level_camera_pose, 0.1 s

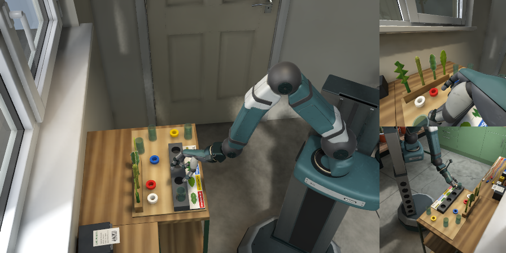R -43 1236 929, -54 71 -45, -65 -1 76, 37, tips 15 11 125, 15 82 125, 6 44 73. Base. Camera 1358, 0 72 69, 100 0 0
R489809482446571455435499576037t500500500i500500500m500500500 B500500500

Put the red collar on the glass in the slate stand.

R480811490443570457440499580037m500500501
